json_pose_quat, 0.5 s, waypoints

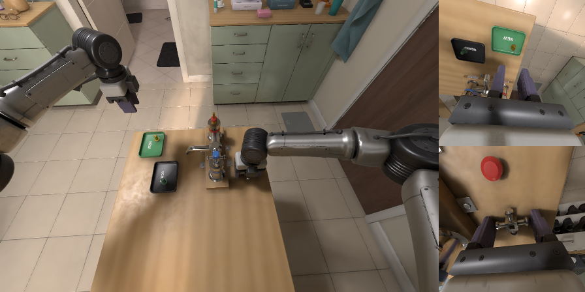R 494 -122 15, 0 0 -100, 0 -100 0, 67. L 656 249 209, 0 0 -100, 100 1 0, 26. Base. Camera 231 -4 586, 56 -4 -83, -6 -100 0
{"right": {"position": [0.494, -0.122, 0.015], "rotation": [0.001, 1.000, -0.001, -0.002], "gripper": 0.067}, "left": {"position": [0.656, 0.249, 0.209], "rotation": [0.001, 0.704, 0.710, 0.001], "gripper": 0.026}, "base": [0.000, 0.000, 0.000]}

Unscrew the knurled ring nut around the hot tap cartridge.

{"right": {"position": [0.493, -0.122, 0.045], "rotation": [0.000, 1.000, 0.000, 0.000], "gripper": 0.056}, "left": {"position": [0.656, 0.249, 0.208], "rotation": [0.002, 0.704, 0.710, -0.001]}}
